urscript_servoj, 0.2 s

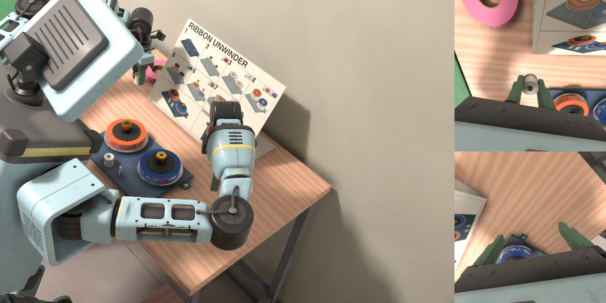R joints 120 50 -81 104 93 -99 96, 507 -261 967, 0 0 -100, -67 -74 0, 110. L joints 126 30 -95 75 -84 91 -148, 608 199 955, 1 0 -100, -23 -97 0, 27. Torso joints 385. Base. Camera -331 -908 2054, 58 43 -69, 70 -70 15
servoj([2.0869, 0.8727, -1.4135, 1.8093, 1.6218, -1.7364, 1.6814]) # right
rq_move(0) # right
servoj([2.2077, 0.5282, -1.6534, 1.3142, -1.4585, 1.5864, -2.5891]) # left
rq_move(192) # left
set_torso([0.385])
set_base([0.000, 0.000, 0.0000])

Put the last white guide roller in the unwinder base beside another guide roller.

servoj([2.2353, 0.5278, -1.6317, 1.4598, -1.4318, 1.6121, -2.4830]) # left
rq_move(254) # left
